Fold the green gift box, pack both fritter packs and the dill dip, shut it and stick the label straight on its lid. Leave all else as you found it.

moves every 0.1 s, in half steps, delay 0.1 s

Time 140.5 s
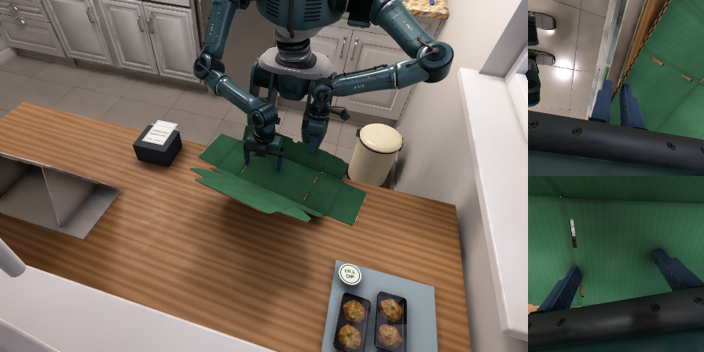C549 R503705441500600501597500477100e455648499 L544692449497599486477486404012e615610452

L514508531521498495500
L517510523
L515512516508494496500
hold
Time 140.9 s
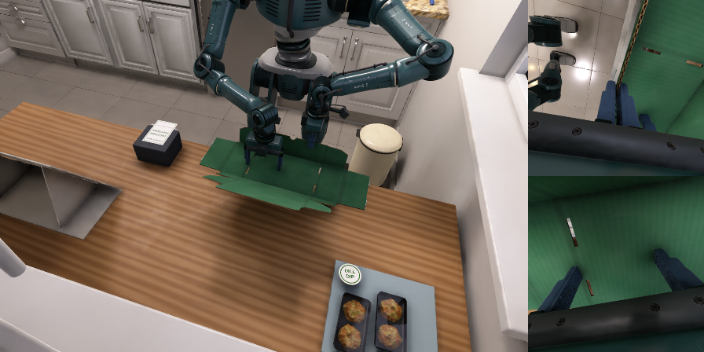C549 R503705441500600501597500477100e456648499 L544690454498600497474496403004e615608451

hold
hold
R495498502500502500510
R490484505
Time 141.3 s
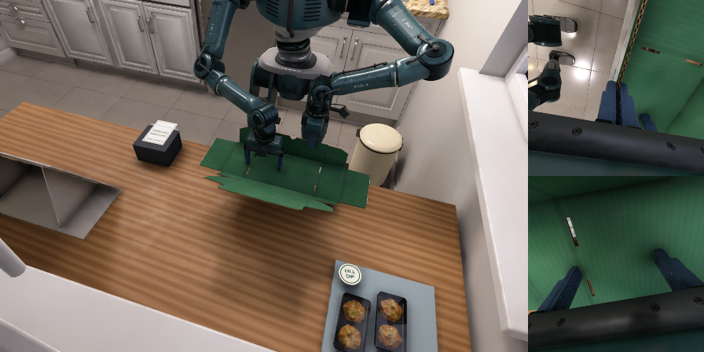C549 R503705441500600501597500477100e456648499 L544690454498600496474496403004e615608451

R469466508497502497500
R445458510494502493500 L506508502
R410464512489504490500e412500549 L501506496505500498500
R386476515485506488500e400500570 L500506487503502497500
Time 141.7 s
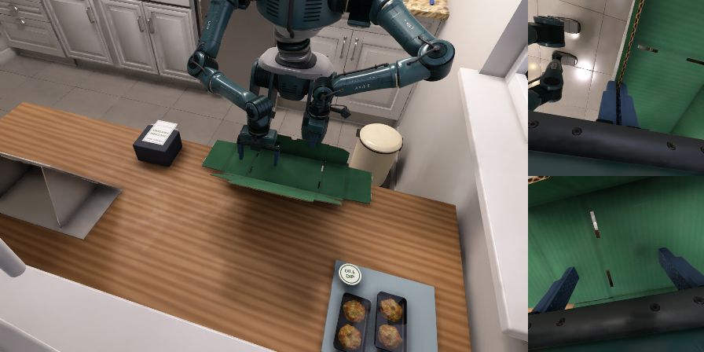C549 R496699443502600498597498476110e448647502 L545691455499600498476498403003e615609451

R376484514485506488500e401492579 L501506481501504498500
R378486506485506488500e413484575 L500506477501504498500
R381496488484504490500e432482562 L499506478501504498500
R389504472484504492500 L501506481500504500500
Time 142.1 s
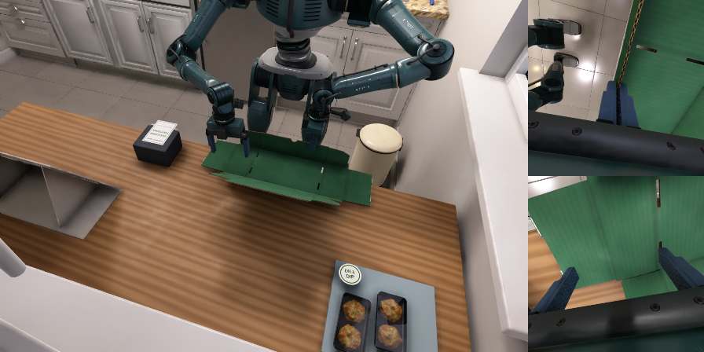C549 R471695445510599487595486473110e427646517 L545691452500600500473500404003e615608451

R411510463487504495500 L501506485
R438512466490504498500
R468508477494502500500 L501508496
R488502491
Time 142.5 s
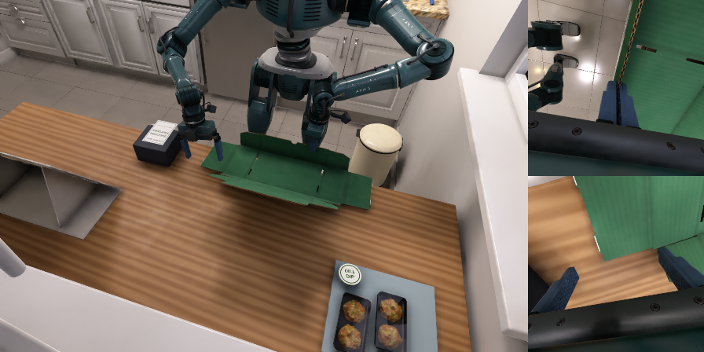C549 R452696439514596476594479472110e420643523 L545691449500600500472500404003e614608451

R499500497
hold
hold
hold
R497506480501500503500
